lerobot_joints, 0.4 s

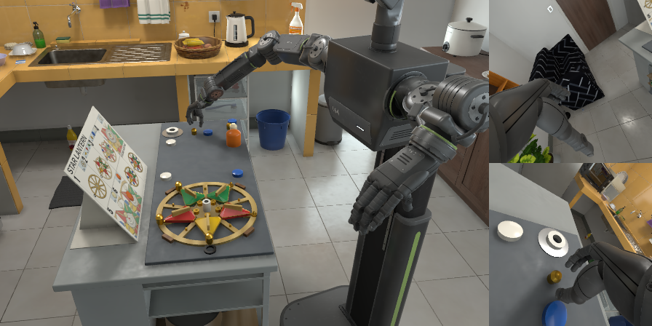R joints 31 83 -72 61 66 -23 60, 365 -725 62, 0 0 -100, 57 -82 0, 38, tips 13 14 104, 20 64 106, 5 65 105, -8 33 56, -18 33 50. L joints 56 119 -39 124 105 -61 16, 358 430 427, 0 0 -100, -100 0 0, 81, tips 13 10 103, 18 -89 104, 3 -90 105, -11 -90 102, -24 -88 86. Torso joints 853. Base. Camera 740 825 830, -31 -80 -52, -93 36 0
{"right_j1.pos": 30.9, "right_j2.pos": 83.4, "right_j3.pos": -72.5, "right_j4.pos": 60.7, "right_j5.pos": 65.9, "right_j6.pos": -22.5, "right_j7.pos": 59.9, "right_grip.pos": 48, "right_thumb_x.pos": 12.9, "right_thumb_y.pos": 13.7, "right_thumb_z.pos": 104.4, "right_index_x.pos": 19.9, "right_index_y.pos": 64.3, "right_index_z.pos": 105.7, "right_middle_x.pos": 5.2, "right_middle_y.pos": 64.9, "right_middle_z.pos": 105.2, "right_ring_x.pos": -8.5, "right_ring_y.pos": 33.5, "right_ring_z.pos": 55.7, "right_little_x.pos": -17.9, "right_little_y.pos": 33.1, "right_little_z.pos": 50.2, "left_j1.pos": 55.6, "left_j2.pos": 118.7, "left_j3.pos": -38.9, "left_j4.pos": 124.2, "left_j5.pos": 104.7, "left_j6.pos": -61.2, "left_j7.pos": 16.2, "left_grip.pos": 100, "left_thumb_x.pos": 12.7, "left_thumb_y.pos": 10.4, "left_thumb_z.pos": 103.3, "left_index_x.pos": 17.7, "left_index_y.pos": -89.1, "left_index_z.pos": 104.2, "left_middle_x.pos": 3.3, "left_middle_y.pos": -89.5, "left_middle_z.pos": 105.2, "left_ring_x.pos": -10.5, "left_ring_y.pos": -90.1, "left_ring_z.pos": 102.1, "left_little_x.pos": -23.6, "left_little_y.pos": -87.9, "left_little_z.pos": 85.7, "t1.pos": 853.2, "forward.pos": 0.0, "left.pos": 0.0, "turn_left.pos": 0.0}

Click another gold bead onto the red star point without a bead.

{"right_j1.pos": 30.7, "right_j2.pos": 83.8, "right_j3.pos": -72.5, "right_j4.pos": 61.7, "right_j5.pos": 64.7, "right_j6.pos": -22.6, "right_j7.pos": 61.4, "right_grip.pos": 47, "right_thumb_x.pos": 13.5, "right_thumb_y.pos": 13.5, "right_thumb_z.pos": 104.4, "right_index_x.pos": 19.6, "right_index_y.pos": 64.4, "right_index_z.pos": 105.7, "right_middle_x.pos": 5.2, "right_middle_y.pos": 64.9, "right_middle_z.pos": 105.3, "right_ring_x.pos": -8.5, "right_ring_y.pos": 33.4, "right_ring_z.pos": 55.6, "right_little_x.pos": -17.7, "right_little_y.pos": 33.2, "right_little_z.pos": 50.3, "left_j1.pos": 55.6, "left_j2.pos": 118.7, "left_j3.pos": -38.9, "left_j4.pos": 124.2, "left_j5.pos": 104.7, "left_j6.pos": -61.2, "left_j7.pos": 16.2, "left_grip.pos": 100, "left_thumb_x.pos": 12.6, "left_thumb_y.pos": 10.3, "left_thumb_z.pos": 103.3, "left_index_x.pos": 17.8, "left_index_y.pos": -89.0, "left_index_z.pos": 104.3, "left_middle_x.pos": 3.3, "left_middle_y.pos": -89.5, "left_middle_z.pos": 105.2, "left_ring_x.pos": -10.6, "left_ring_y.pos": -90.1, "left_ring_z.pos": 102.1, "left_little_x.pos": -23.7, "left_little_y.pos": -87.9, "left_little_z.pos": 85.7, "t1.pos": 853.3, "forward.pos": 0.0, "left.pos": 0.0, "turn_left.pos": 0.0}
